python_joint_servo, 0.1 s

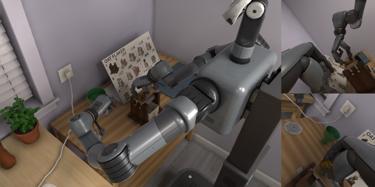R joints 40 32 -71 119 15 -79 65, 454 67 190, 0 2 -100, 92 40 1, 18, tips 16 30 123, 25 63 124, 6 64 124, -14 42 56. L joints 11 84 -47 98 -3 57 55, 459 240 245, 16 -65 -74, -18 72 -67, 0, tips 23 -44 80, 24 -48 124, 6 -44 75, -13 -40 67. Torso joints 755. Base. Camera -179 725 1090, 50 -52 -69, -72 -69 0
right.servo_j([0.704, 0.550, -1.231, 2.085, 0.255, -1.378, 1.142])
right.gripper.move(0.018)
right.move_thumb(0.016, 0.030, 0.123)
right.move_index(0.025, 0.063, 0.124)
right.move_middle(0.006, 0.064, 0.124)
right.move_ring(-0.014, 0.042, 0.056)
left.servo_j([0.189, 1.463, -0.823, 1.713, -0.050, 0.999, 0.966])
left.gripper.move(0.000)
left.move_thumb(0.023, -0.044, 0.080)
left.move_index(0.024, -0.048, 0.124)
left.move_middle(0.006, -0.044, 0.075)
left.move_ring(-0.013, -0.040, 0.067)
torso.move(0.755)
base.move(0.000, 0.000, 0.000)

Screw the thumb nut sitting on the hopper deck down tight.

right.servo_j([0.706, 0.551, -1.229, 2.083, 0.259, -1.378, 1.138])
right.gripper.move(0.016)
right.move_thumb(0.015, 0.029, 0.123)
right.move_index(0.025, 0.064, 0.124)
right.move_middle(0.006, 0.065, 0.125)
right.move_ring(-0.013, 0.042, 0.056)
left.servo_j([0.190, 1.462, -0.823, 1.712, -0.051, 0.999, 0.967])
left.move_thumb(0.023, -0.045, 0.080)
left.move_index(0.024, -0.047, 0.124)
left.move_middle(0.006, -0.043, 0.075)
left.move_ring(-0.013, -0.040, 0.066)
base.move(0.000, 0.000, -0.001)
